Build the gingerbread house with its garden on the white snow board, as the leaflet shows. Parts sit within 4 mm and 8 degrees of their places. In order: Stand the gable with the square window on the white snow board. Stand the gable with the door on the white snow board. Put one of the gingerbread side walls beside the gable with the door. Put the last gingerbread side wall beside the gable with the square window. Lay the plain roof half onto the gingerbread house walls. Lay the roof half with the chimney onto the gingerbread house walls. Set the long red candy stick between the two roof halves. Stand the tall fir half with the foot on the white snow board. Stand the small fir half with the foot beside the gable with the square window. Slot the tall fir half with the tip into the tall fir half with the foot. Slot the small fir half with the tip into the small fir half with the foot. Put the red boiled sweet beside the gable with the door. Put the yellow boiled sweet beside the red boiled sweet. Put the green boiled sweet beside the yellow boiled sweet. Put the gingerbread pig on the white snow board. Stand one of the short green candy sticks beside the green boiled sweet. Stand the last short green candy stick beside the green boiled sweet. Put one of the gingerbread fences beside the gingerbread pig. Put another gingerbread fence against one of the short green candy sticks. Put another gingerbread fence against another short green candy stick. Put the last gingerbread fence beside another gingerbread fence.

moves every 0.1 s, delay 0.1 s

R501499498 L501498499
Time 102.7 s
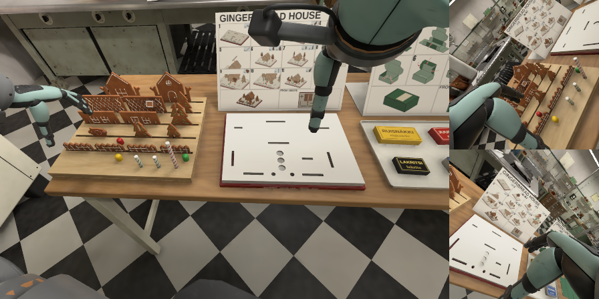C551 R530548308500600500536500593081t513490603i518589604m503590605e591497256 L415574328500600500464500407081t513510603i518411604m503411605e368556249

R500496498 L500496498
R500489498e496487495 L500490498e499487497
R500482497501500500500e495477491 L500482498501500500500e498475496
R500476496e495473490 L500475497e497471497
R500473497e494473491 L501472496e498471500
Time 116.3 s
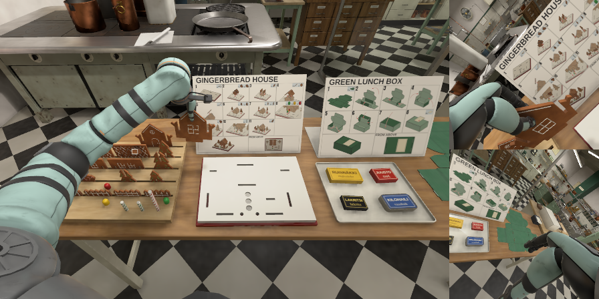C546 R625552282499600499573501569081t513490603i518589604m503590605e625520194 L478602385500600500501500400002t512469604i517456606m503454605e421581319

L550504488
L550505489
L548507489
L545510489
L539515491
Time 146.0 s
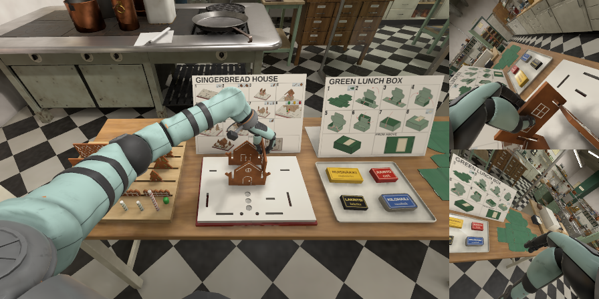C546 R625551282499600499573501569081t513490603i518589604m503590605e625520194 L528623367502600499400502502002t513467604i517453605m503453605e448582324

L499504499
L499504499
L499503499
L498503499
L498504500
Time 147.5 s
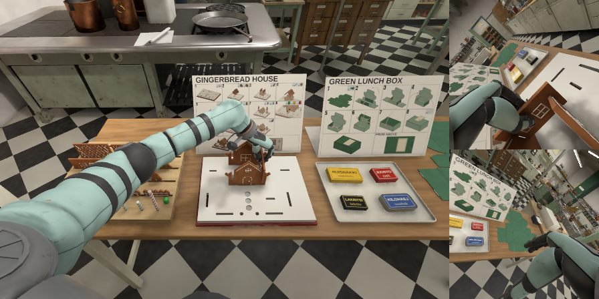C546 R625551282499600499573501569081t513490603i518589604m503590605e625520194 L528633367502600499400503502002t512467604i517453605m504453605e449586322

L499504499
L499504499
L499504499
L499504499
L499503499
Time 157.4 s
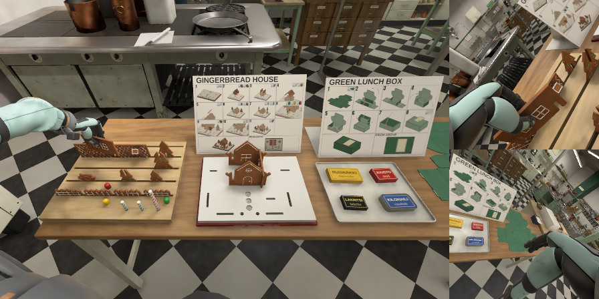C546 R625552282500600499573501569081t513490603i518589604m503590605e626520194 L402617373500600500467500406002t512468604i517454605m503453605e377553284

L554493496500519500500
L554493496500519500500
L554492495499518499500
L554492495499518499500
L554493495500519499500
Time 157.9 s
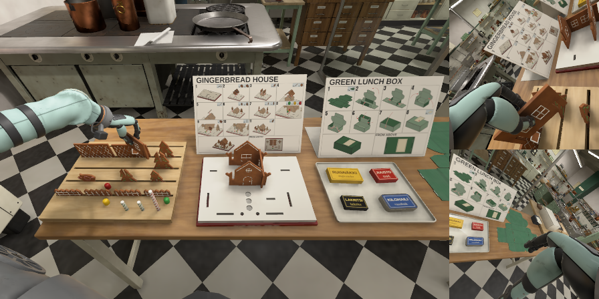C546 R625551282500600499573501569081t513490603i518589604m503590605e626520194 L432614371499600499436499423002t512468604i517454605m503453605e382561293

L554493495500519499500
L553492495500518499500
L553492496500518499500
L553493496500518500500
L553493495500518500500
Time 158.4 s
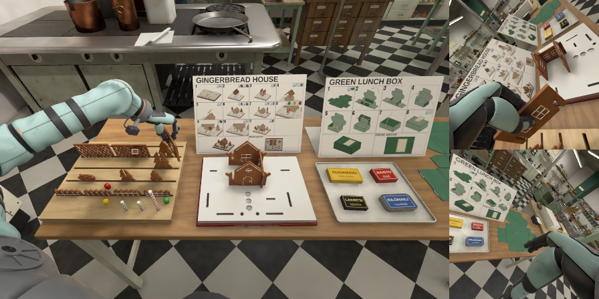C546 R625551282500600499573501569081t513490603i518589604m503590605e626520194 L462611370499600499413499450002t512468604i517454605m503453605e395570306

L553493495500518499500
L552493495501518499500
L552494495500518499500
L549497495500517500500
L545502496501515500500
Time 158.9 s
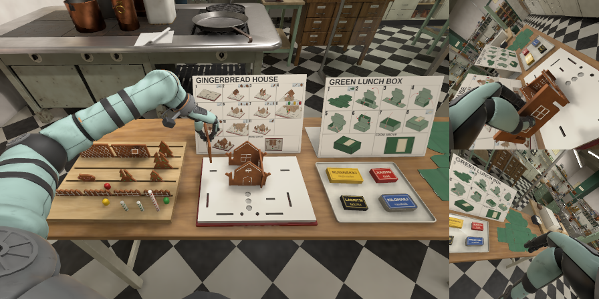C546 R625551282500600499573501569081t513490603i518589604m503590605e625520194 L491608368499600499401499483002t512468604i517454605m503453605e416575320

L534510497501512499500
L523516497500508499500
L511515498500504499500
L502510498
L498504499
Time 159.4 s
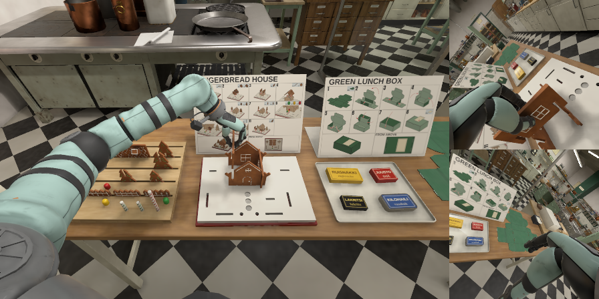C546 R625552282499600499573501569081t513490603i518589604m503590605e625520194 L505615366500600499400500500002t512468604i517454605m503453605e427579322

L498501499
hold
hold
L500498499
hold
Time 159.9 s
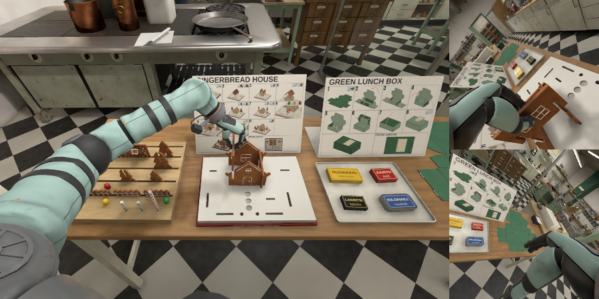C546 R625552282499600499573501569081t513490603i518589604m503590605e625520194 L505617367500600500400500500002t512468604i517454605m503453605e427580322

L499499499500499500500
L499502499
L499504499500498499500
L499504499501497499500
L498504499501498499500
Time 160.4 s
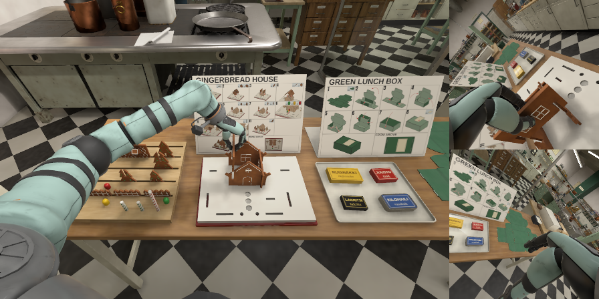C546 R625552282499600499573501569081t513490603i518589604m503590605e625520194 L505618366501600500400501497002t512468604i517454605m503453605e426581321

L498504499
L499504499
L500504499
L499504499
L499504499
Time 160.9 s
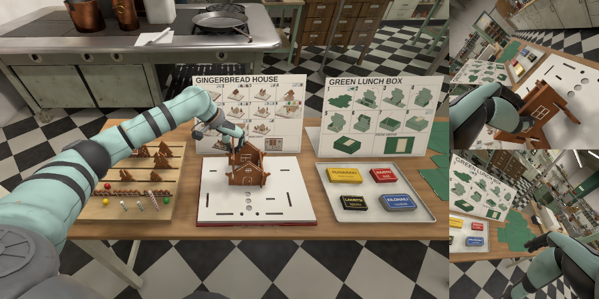C546 R625552282499600499573501569081t513490603i518589604m503590605e625520194 L505621366501600500400501496002t512468604i517454605m503453605e426583320

L499504500
L499504500
L499504499
L499504499
L499504499
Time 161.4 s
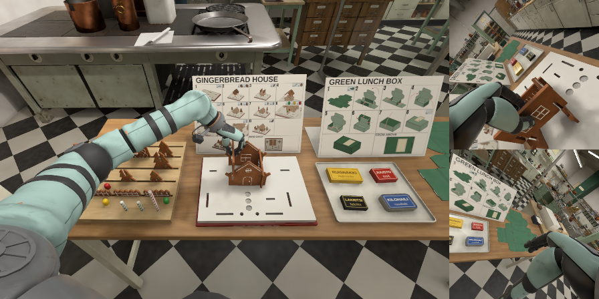C546 R625552282499600499573501569081t513490603i518589604m503590605e625520194 L505624367501600500400501496002t512468604i517454605m503453605e427584320

L499504499
L500504499
L500504499
L499504499
L499504499
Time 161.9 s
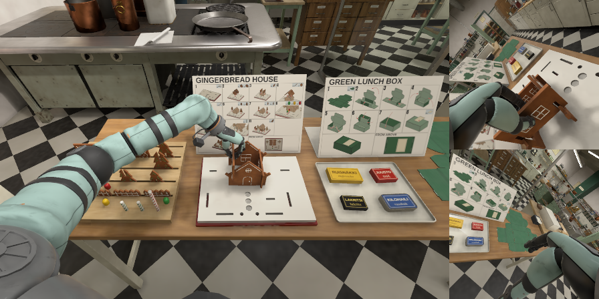C546 R625552282499600499573501569081t513490603i518589604m503590605e625520194 L505628367501600500400501496002t512468604i517454605m503453605e427586319

L499504499
L499504499
L499504499
L499504499
L499504499
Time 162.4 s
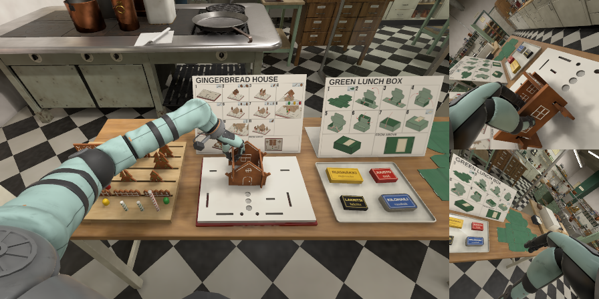C546 R625552282499600499573501569081t513490603i518589604m503590605e625520194 L505631366501600500400501496002t512468604i517454605m503453605e428587319

L499504499
L500504499
L500504499
L499504499
L499504500
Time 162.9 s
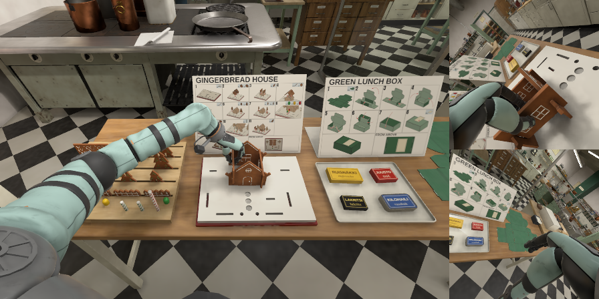C546 R625552282499600499573501569081t513490603i518589604m503590605e625520194 L505634366501600500400501496002t512468604i517454605m503453605e428589318

L499503500
L499503499
L499504499
L499504499
L499504499
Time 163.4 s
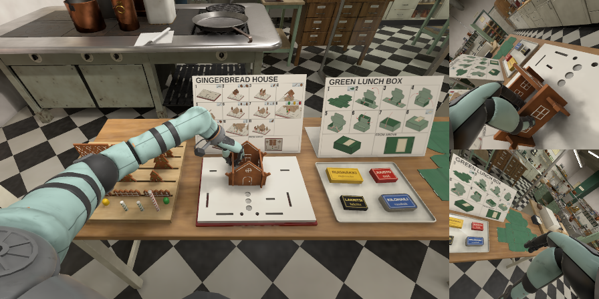C546 R625552282499600499573501569081t513490603i518589604m503590605e625520194 L505637367501600500400501496002t512468604i517454605m503453605e429590317

L500504499
L500504499
L499504499
hold
hold
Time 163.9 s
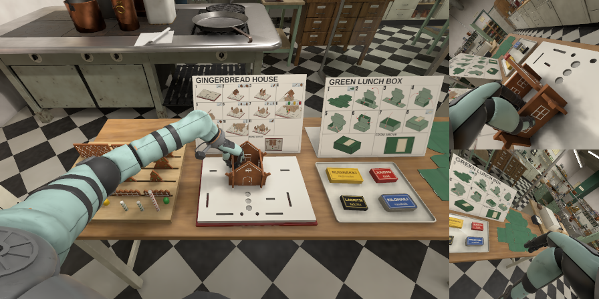C546 R625552282499600499573501569081t513490603i518589604m503590605e625520194 L505640366501600500400501496002t512468604i517455605m503453605e430591317

Lt501492497i500506498m500502499
Lt500497499i500502499m500501500
Lt500501500i500499500m500499500
Lt500501500i500499500m500499500
Lt500502500i500498500m500498500
Lt500502500i500498500m500497500
Lt500503500i500496500m500496500
Li500496500m500498500
Lt501502500m500499500
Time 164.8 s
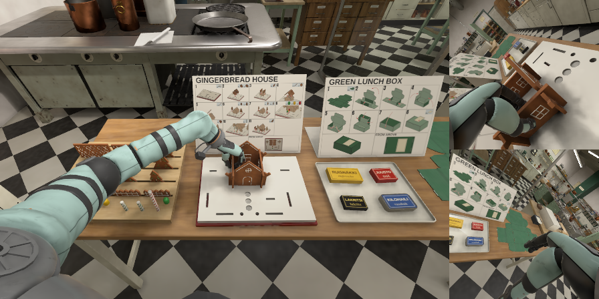C546 R625552282499600499573501569081t513490603i518589604m503590605e625520194 L505640366501600500400501496010t512472604i518450605m503449605e430591317

hold
Lm500499500
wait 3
L499499499
hold
L499499500
hold
L499499499
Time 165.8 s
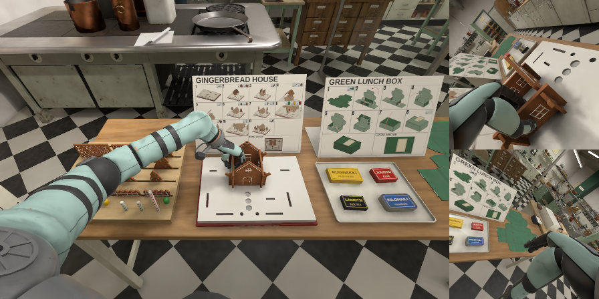C546 R625552282499600499573501569081t513490603i518589604m503590605e625520194 L505640367501600500400501496013t512473604i518448605m503448605e430591317

hold
L499497499t500503500i500497500m500497500
L499491499t500504500i500496500
L499484499i500497500
L499479499
L498476500500499500500
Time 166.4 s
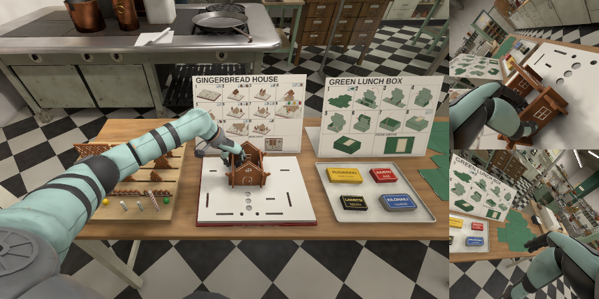C546 R625552282499600499573501569081t513490603i518589604m503590605e625520194 L505636366501600500400501496019t512477604i518445605m503445605e428589318

L490474501500497500500
L480474502499494500500
L466481505499489500500
L455488507500485500500
L450493508500484500500
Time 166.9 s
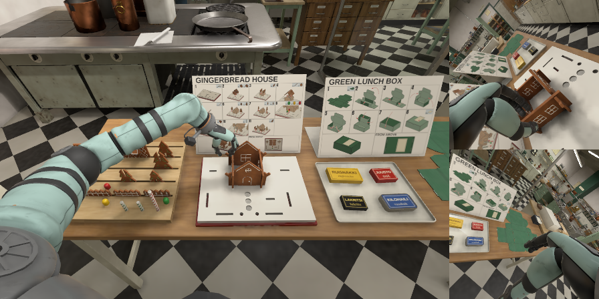C546 R625552282499600499573501569081t513490603i518589604m503590605e625520194 L493624368501600500402501482020t512477604i518445605m503445605e414582316

L449497509499484500500
L449499509499483500500
L450499508500483500500
L450498508500483500500
L449498508500483501500e477492482
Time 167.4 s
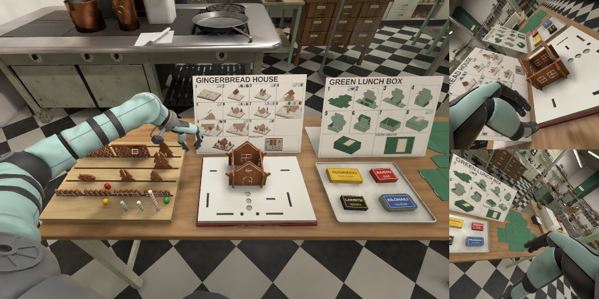C546 R625551282499600499573501569081t513490603i518589604m503590605e625520194 L466623373501600500412501452020t512477604i518445605m503445605e397577306

L449498508500484501500
L450498508500484500500
L450498508500483500500
L450498508500483501500
L450498508500483501500
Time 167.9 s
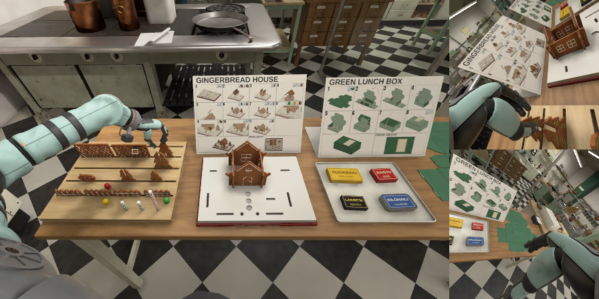C546 R625551282499600499573501569081t513490603i518589604m503590605e626520194 L437623378501600500432501426020t512477604i518445605m503445605e387571297

L450499508500483501500
L450499508500483501500
L450498508500483501500
L450497508501483501500
L450498508501483501500
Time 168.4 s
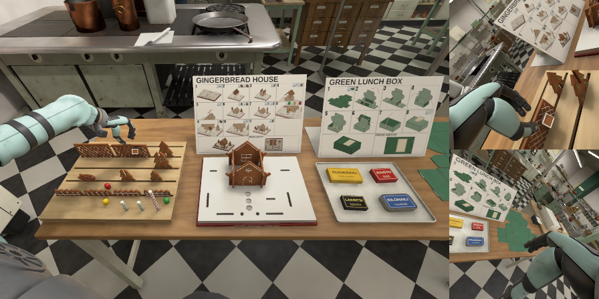C546 R625551282499600499573501569081t513490603i518589604m503590605e626520194 L409623383501600500460500409020t512477604i518445605m503445605e383567292

L451499508500484500500
L452500507500484501500
L455503507500484501500
L459506507500486501500
L468513505500489501500
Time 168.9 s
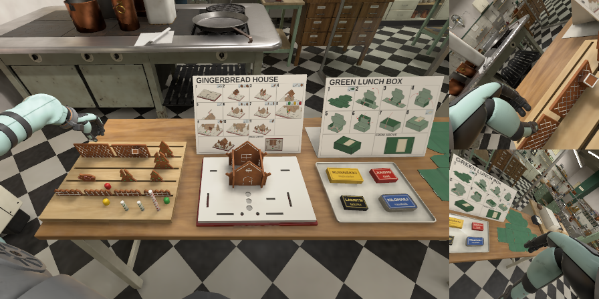C546 R625552282499600499573501569081t513490603i518589604m503590605e626520194 L383624388501600500489500401020t512477604i518445605m503445605e385568294

L478519503501492501500
L489522501
L498523499500499501500
L501522499
L501519499
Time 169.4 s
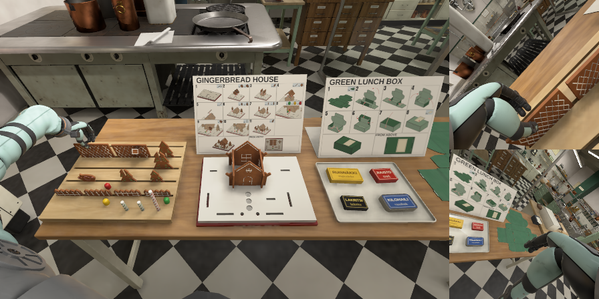C546 R625551282500600499573501569081t513490603i518589604m503590605e626520194 L374636389501600500499500400020t512477604i518445605m503445605e390576298

L501510499
hold
hold
hold
hold
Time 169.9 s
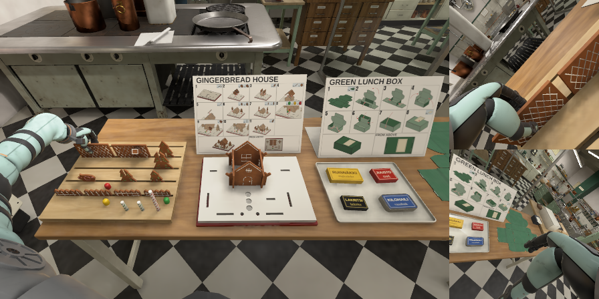C546 R625551282499600499573501569081t513490603i518589604m503590605e626520194 L374640389500600500499500400020t512477604i518445605m503445605e391577298

hold
L501498499
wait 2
Lt500497500i500503500m500502500
Lt500495500i500505500m500504500
Li500505500m500504500
